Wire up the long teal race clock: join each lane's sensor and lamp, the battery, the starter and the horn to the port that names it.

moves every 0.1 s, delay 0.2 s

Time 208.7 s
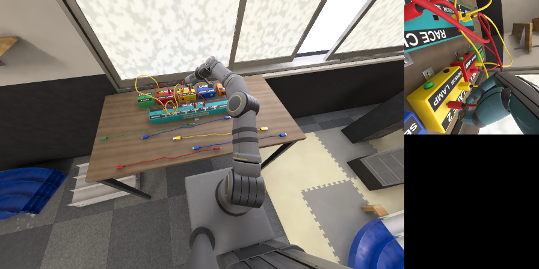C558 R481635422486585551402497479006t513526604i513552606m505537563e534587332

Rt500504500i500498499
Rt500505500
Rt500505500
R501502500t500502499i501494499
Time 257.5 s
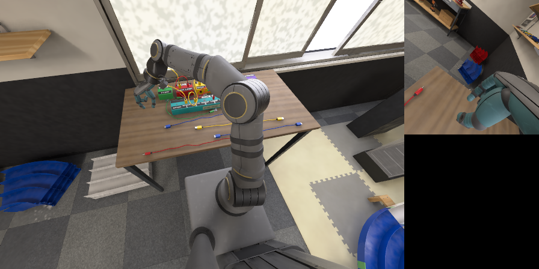C558 R445604350502599485400500491015t512520604i512559606m506537562e524555307

R548528509483530503500
R548528509483530505500
R548529508484530506500
R548529508485530507500
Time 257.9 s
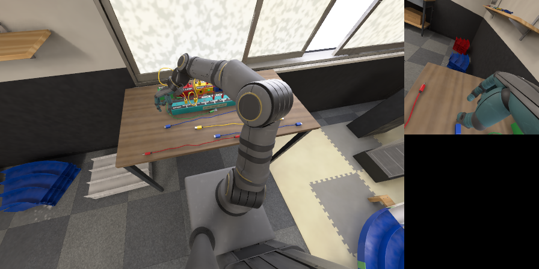C558 R460613352491594467403500526015t512520604i512559606m506537562e532551301

R548529508486530509500
R549529508487530510500
R549529507488530511500
R548529506488530512500
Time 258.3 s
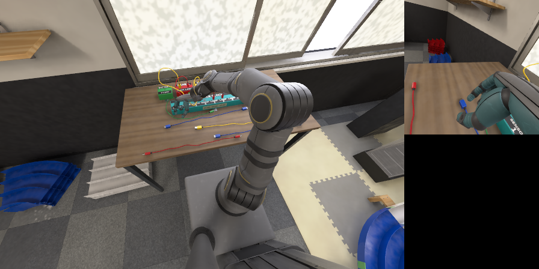C558 R475623355469585457419500558015t512520604i512559606m506537562e537549296

R548530505489530513500
R548530505491530514500
R548530505493530515500
R546529505494529515500
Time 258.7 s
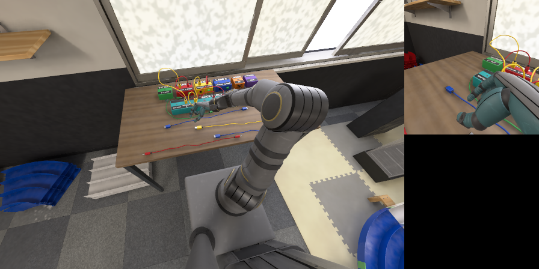C558 R491633357443573462444500583015t512520604i512559606m506537562e544550296

R541526504495526514500
R533521503497521511500
R521513502498513507500
hold
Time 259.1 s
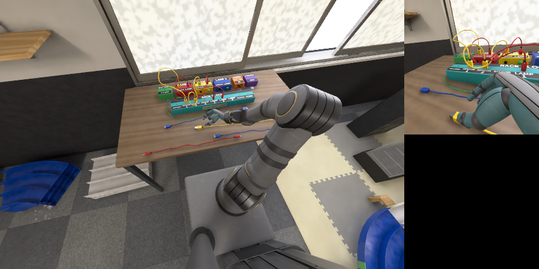C558 R506642359421558480475500597015t512520604i512559606m506537562e554554298

R503501501500502501500
hold
hold
hold
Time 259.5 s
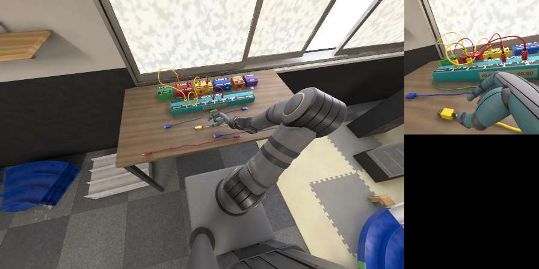C558 R511645360416553489487500599015t512520604i512559606m506537562e558556299

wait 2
R499500500
hold
R499500501
hold
R500500501
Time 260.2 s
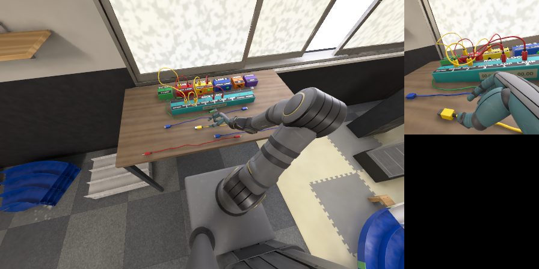C558 R510645360416553489487500599015t512520604i512559606m506537562e558556299

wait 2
R493504500t500502500i500496499
R485508499500499500500t501507499i501491498m500500499
R476514499t500502500i500497500m499500500
R473516498500498500500i500502500
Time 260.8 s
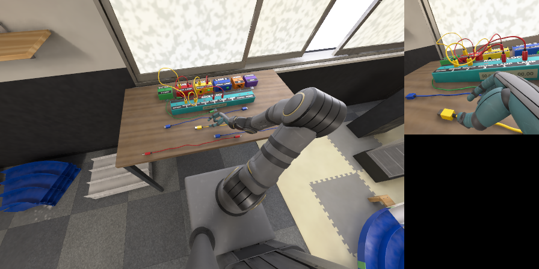C558 R510646360416553489487500599014t512521604i512558606m506537562e558557299

R474517498
R479516498i500502500e507514514
R485514499t500499500
R490511499
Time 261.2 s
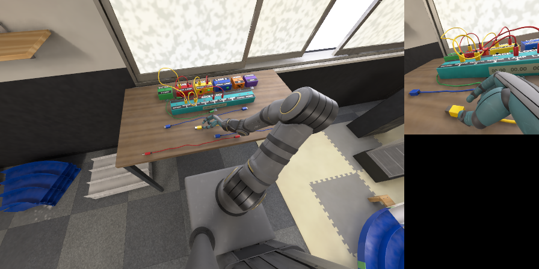C558 R502651359416552487485500599011t513523604i513556605m505537562e559560304

hold
hold
hold
R499501500499499500500t499502500i500498500
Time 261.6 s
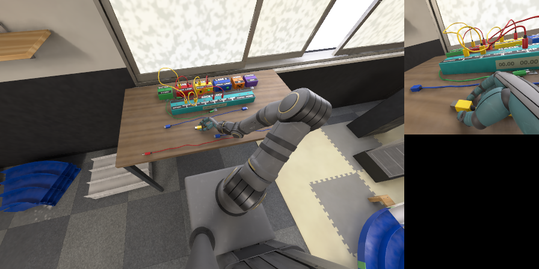C558 R497655359416552487485500599012t514523604i513556605m505537562e561564307

Rt499504500i500496500
hold
Rt499504500i500496500
Rt499504500i500495500
Rt499504500i500495500
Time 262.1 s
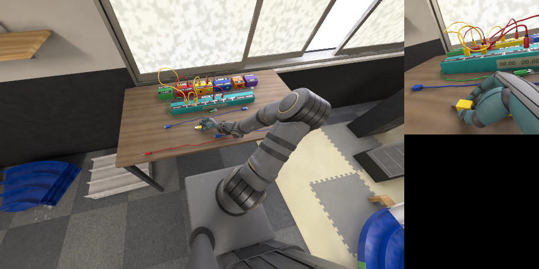C558 R497655359416552486484500599008t514525604i513554605m505537562e561564307

Rt499503499i500496499
Rt500509497i501490496m500500498
Rt500515495i502484494m501500497
Rt501517494i503483493
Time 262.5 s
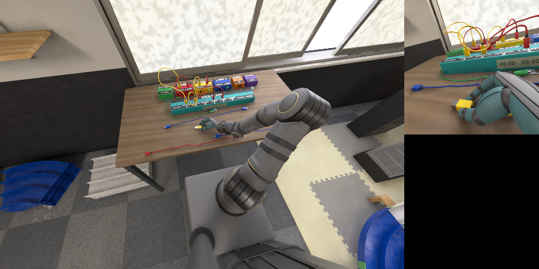C558 R497655359416552486484500599005t514527605i513552606m505537562e561564307

R501499501m500500497
R501488501i502484494
R501476501t500514495i500486495m500500497
R500467500t500509497i499491497
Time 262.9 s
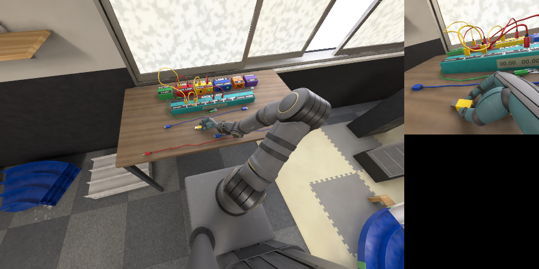C558 R497655359416552486484501599004t514528604i516551605m505537558e561564307

R500466500t501508498m500500497
R500475500t501510498i502489497
R500487500t501512497i502488496m500500498
Rt501514495i502486495m500501498
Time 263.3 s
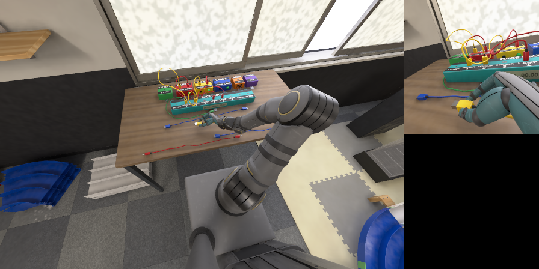C558 R497644359416553486484500599004t513527604i513551605m505537555e556557301

Rt500509497i501491497
Rt500507498i501492498
hold
R500499501501499499500
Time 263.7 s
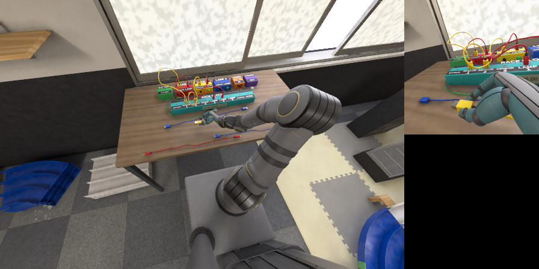C558 R497642359416552486484501599005t513527605i513551605m505538553e554555299

R500497505501495495500
R501494510502489490500
R502490516504483483500
R502488520507478479500
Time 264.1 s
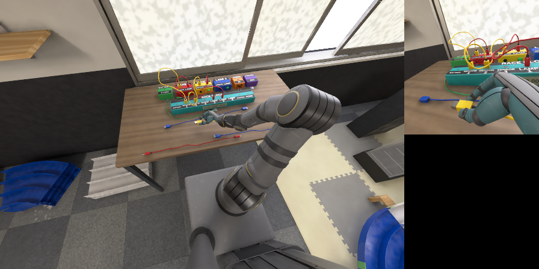C558 R497642359418555484481500598005t512527605i513551606m505538553e553554299

R502486523509475477500
R501486523511474476500
R501486522513473477500
R501486521515473478500t501510497i502490497
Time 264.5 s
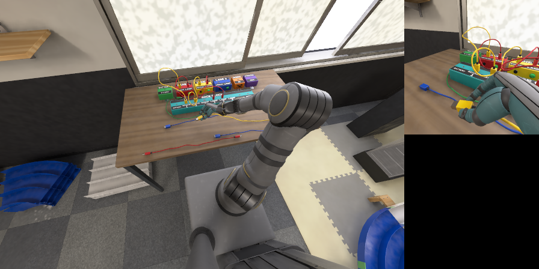C558 R499639365439574471457500590005t512527605i513551606m505538553e549553299

R502487520516474480500t500508497i501492497
R502487520517474481500t500509497i502491497
R502488519519474482500
R501488519520474484500t501511497i502490497
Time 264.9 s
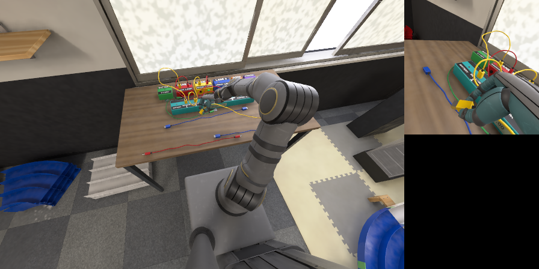C558 R500635373470591471431500572005t512527604i513551605m505538553e544553302

R502490519522474486500t501512497i501488496
R502492518522474487500t501508498i501492498
R503494518524473489500t501509498i501491497
R503495517524473491500t500508498i501492497
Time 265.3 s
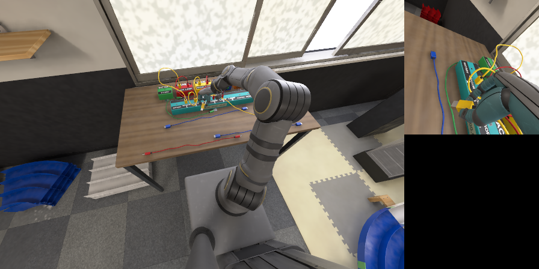C558 R501631380494599489412501548005t512527604i513551605m505538553e542554304

R504497518525473493500
R504498518525474495500t501508498
R505499518525475497500t501509497i501491497
R505500518524476499500i501492498
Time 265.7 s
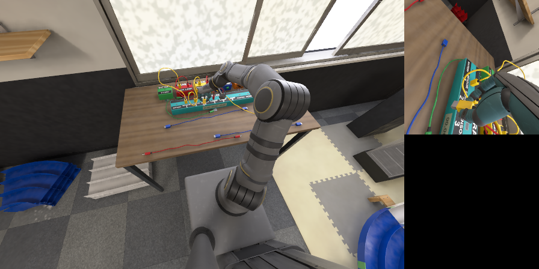C558 R503630387504598517402501518005t512527605i513551605m505538553e542555305

R504503518521479500500t501510497i502491497
R503507519517483501500t501511497i502489497
R500511520511488501500t501513496i502487495
R499514520507493501500t501514496i502485495
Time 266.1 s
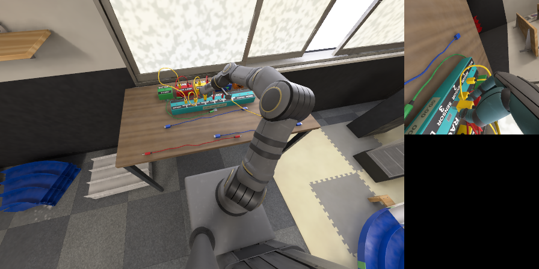C558 R504630394498590543400502491005t512527604i513551605m505538553e547557307

R497514518t501509497i502490497
R498512514t501508498i502492498
R498507509
R499503504500500500500
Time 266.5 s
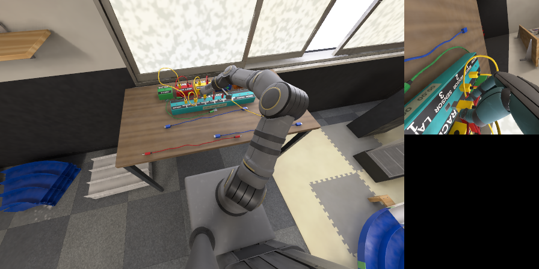C558 R503634400493586550402502483005t512527604i514551606m505538553e550563313

R500501501i500492497
hold
hold
hold
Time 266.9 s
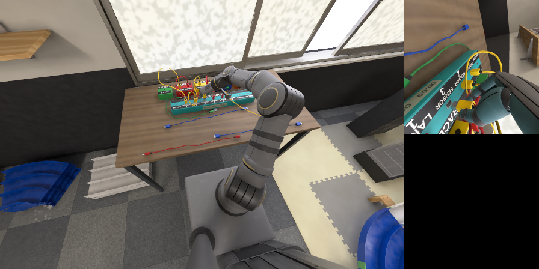C558 R503636402493586550402502482005t512527605i514551605m505538553e550565315

R500501500500501500500
R500503500500504501500
R500504500500505501500
R500504500
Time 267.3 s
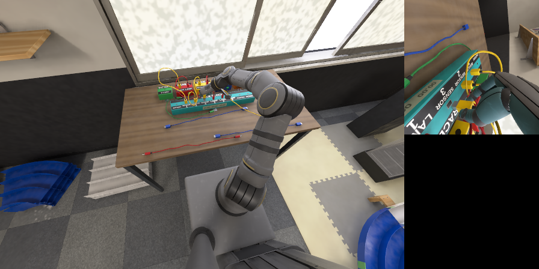C558 R503636402493586550401502483005t512527605i513551605m505538553e550565315

R500503501
R500504500
R500505500
R500505500
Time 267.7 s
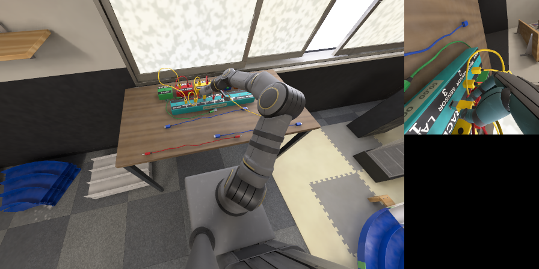C558 R503637402494586550401501487005t512527605i513551605m505538553e551565315

R500504500
hold
Rt502510497i502490497
Rt502512497i502489497
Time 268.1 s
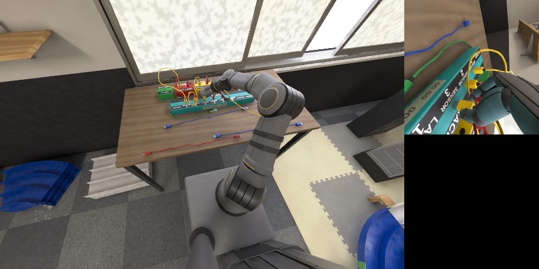C558 R503639402494586551401501487005t511527604i513551605m505538553e551565315

Rt502514496i502487496
R500500500t503515495i502485495
Rt503516495i503484494
hold
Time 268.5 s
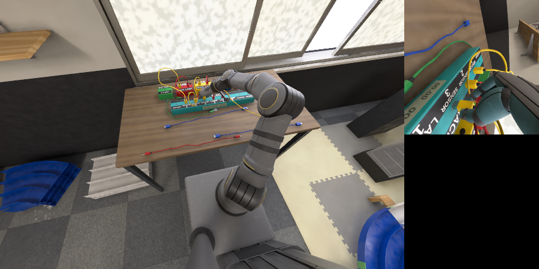C558 R503639402494586551401501487004t511528604i513551606m505538553e551565315

hold
hold
hold
Rt503517494i501483493
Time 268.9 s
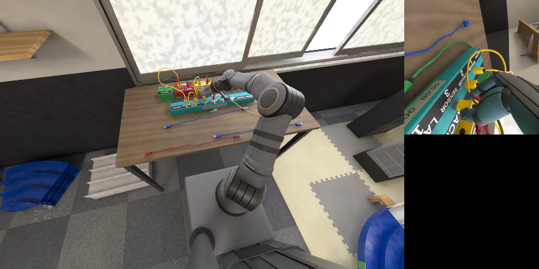C558 R503638402494586551401501487004t512528604i515551606m505538553e551565315

R501501501500502503500t504526488i503473487
R503501502500504507500t506534481i505466479
R503502502500505508500t506535481
R502504501i507466479
R501505501
R501507501
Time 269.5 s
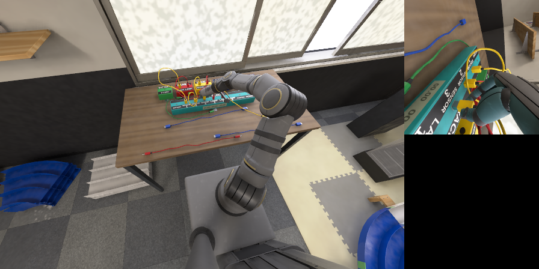C558 R503639402491586551401495490003t511529604i513551605m505538553e553566315

R502509501
R502509501
R502510501499500500500
R502512501
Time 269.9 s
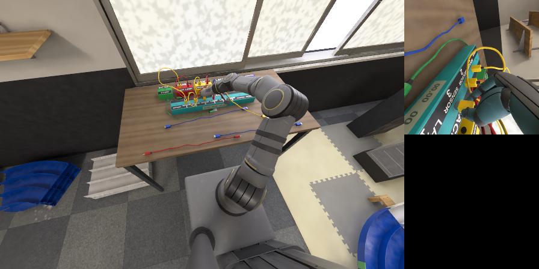C558 R503640402490585551401493492003t509529604i513551605m505538553e554567315

R503513502
R503514502
R503515503
R503516503
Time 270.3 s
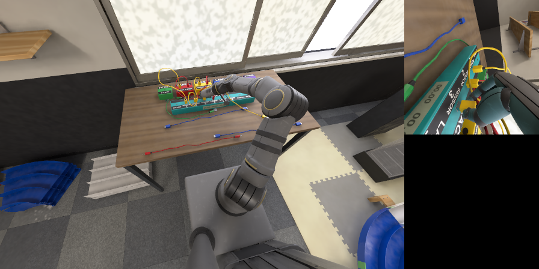C558 R503641402490585551401493492002t507530603i513551605m505538553e555568316

R503515503
hold
hold
R501506502499500500500t508524489i505473487
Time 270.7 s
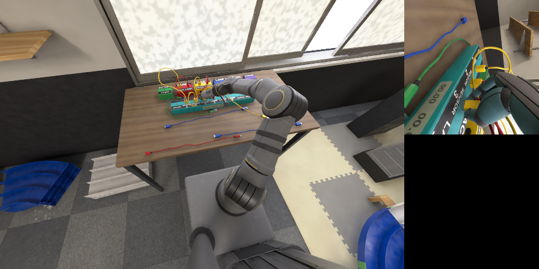C558 R503643402489585551401493492001t505531603i513551606m505538553e556569317

R500501501500499500500t502507498i501491498
R500497501500496498500t500499500i500501500
R500493501501493497500t501498500
R500491501501490495500t501498500i500501499
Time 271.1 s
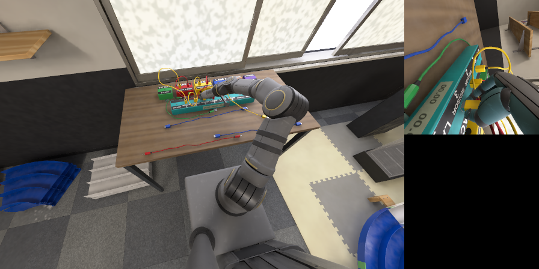C558 R503643402489585551401492492002t504531603i513553606m505538553e556569316

R499489501501490495500t500498500i500501500
R500492500501492496500t502494500i500505499m500500502
Rt505494501m500498503
Rt506496501i500502500m500497505
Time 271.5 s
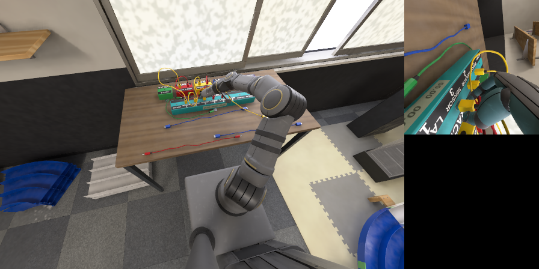C558 R503640402488585551402497481007t505527603i513555606m505538553e554568316

Ri500499500m500499506
Rt503499500m500500505
Rt502500501m500501503
R499499500
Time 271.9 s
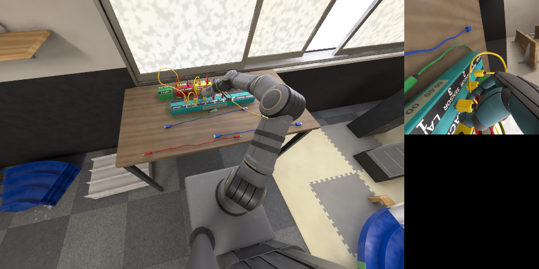C558 R503639402488585551402498479012t511522604i513558605m505535559e554568316

R499499500500501500500t501502500i500498500m500501502
Rt501505500i500496500
Rt500505500
Rt500504500i500496500
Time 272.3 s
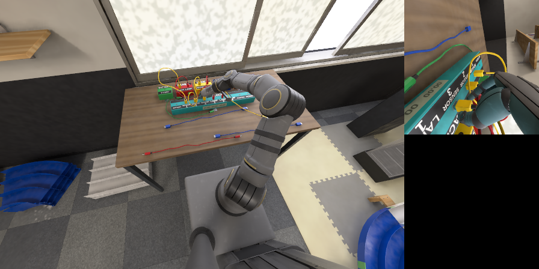C558 R503639402488585551402498479011t512523605i513556605m505536562e553568316

Rt500505500i500496500
Rt500501500i500499500
Rt501507498i501494498m500500499
Rt501513496i502488496m500500497
Rt501516495i502485495
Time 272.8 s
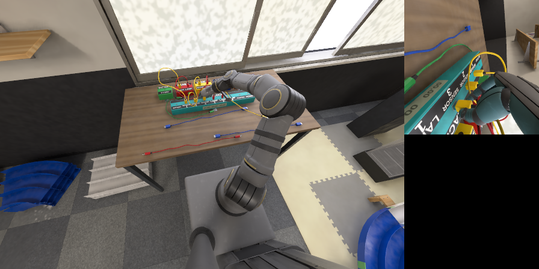C558 R503639402488585551402498480006t513527605i513553606m505537562e553568316

Rm500500497
Rm500500497
hold
Rm500500497
hold
Rt502519493i503482493m500500498
Rt504529486i506472486m500500498
